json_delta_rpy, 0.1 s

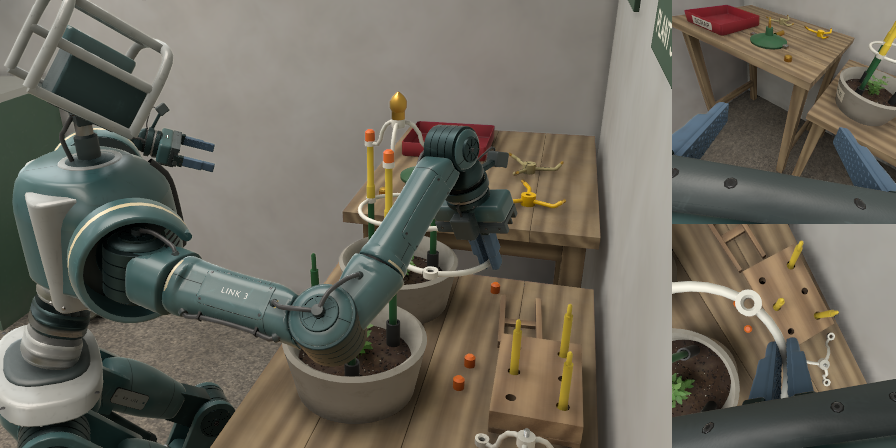R 553 -392 290, 37 -2 -93, 48 -85 21, 8. L 320 401 265, 91 -23 -35, -28 -96 -9, 110. Base. Camera -28 -1110 776, 37 83 -42, 90 -43 -4

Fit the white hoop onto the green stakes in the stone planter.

{"right": {"position": {"x": -16.9, "y": 12.9, "z": 1.2}, "rotation": {"roll": 0.0, "pitch": -0.1, "yaw": 3.7}, "grip": 0.00}}
